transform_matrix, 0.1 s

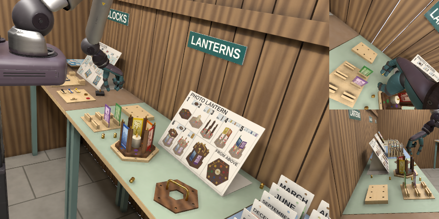R 415 213 222, 7 1 -100, 99 13 7, 26, tips 15 26 124, 24 67 125, 6 67 125, -10 40 66, -21 39 60. Base. Camera -32 -948 646, 51 78 -37, 86 -48 16
matrix: -0.129 0.989 0.073 0.415 0.992 0.129 0.011 0.213 0.001 0.073 -0.997 0.222; gripper: 0.026; thumb: 0.015 0.026 0.124; index: 0.024 0.067 0.125; middle: 0.006 0.067 0.125; ring: -0.010 0.040 0.066; little: -0.021 0.039 0.060
base: 0.000 0.000 0.000

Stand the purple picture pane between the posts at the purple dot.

matrix: -0.128 0.990 0.060 0.416 0.992 0.128 0.008 0.251 0.000 0.061 -0.998 0.182; index: 0.024 0.068 0.126; little: -0.021 0.038 0.060
